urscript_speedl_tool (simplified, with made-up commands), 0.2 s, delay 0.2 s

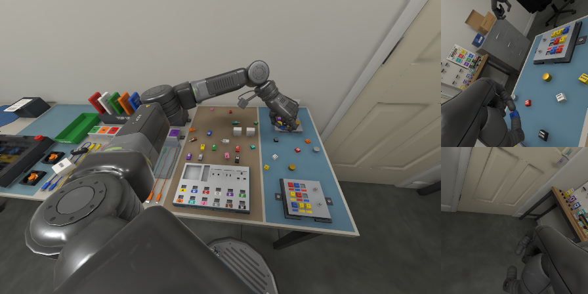R 514 381 -75, -2 100 -1, 73 2 68, 10, tips 18 29 107, 18 65 108, 7 43 74, -10 40 66, -21 39 59. L 209 403 403, 25 96 7, -71 14 69, 4, tips 17 -33 107, 18 -59 108, 7 -44 66, -10 -42 59, -21 -40 54. Base. Head 37 46. Camera 499, -5 78 63, 100 7 0

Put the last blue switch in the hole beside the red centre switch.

right: speedl(in_tool([-0.041, 0.007, 0.002, -0.03, -0.01, 0.04]), a=5)
right: rq_move(227)
right: set_thumb([0.000, 0.000, 0.000])
right: set_index([0.000, 0.000, 0.000])
right: set_middle([0.000, 0.000, 0.000])
right: set_ring([0.000, 0.000, 0.000])
right: set_little([0.000, 0.000, 0.000])
left: speedl(in_tool([0.119, -0.247, 0.058, 0.20, 0.18, 1.11]), a=5)
left: rq_move(255)
left: set_thumb([0.000, 0.001, -0.003])
left: set_index([0.000, 0.000, 0.000])
left: set_middle([0.000, 0.000, 0.000])
left: set_ring([0.000, 0.000, 0.000])
left: set_little([0.000, 0.000, 0.000])
set_base([0.000, 0.000, 0.00])
set_head([0.00, 0.00])
